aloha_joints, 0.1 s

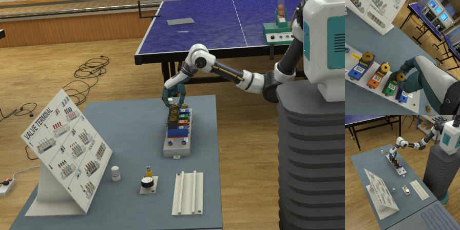R joints 18 21 105 20 -83 6, 522 -331 113, 1 1 -100, 100 -1 1, 20, tips 14 31 124, 24 66 126, 7 65 126, -10 43 56, -22 42 51. Torso joints 372. Base. Camera 370 1517 795, 8 -93 -36, -99 -6 -9
[0.315, 0.366, 1.830, 0.342, -1.449, 0.099, 0.20, 0.014, 0.031, 0.124, 0.024, 0.066, 0.126, 0.007, 0.065, 0.126, -0.010, 0.043, 0.056, -0.022, 0.042, 0.051, 0.372, 0.000, 0.000, 0.000]

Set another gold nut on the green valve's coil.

[0.318, 0.369, 1.833, 0.346, -1.453, 0.095, 0.26, 0.014, 0.027, 0.124, 0.024, 0.069, 0.126, 0.007, 0.069, 0.126, -0.011, 0.043, 0.055, -0.022, 0.042, 0.051, 0.372, 0.000, 0.000, 0.000]
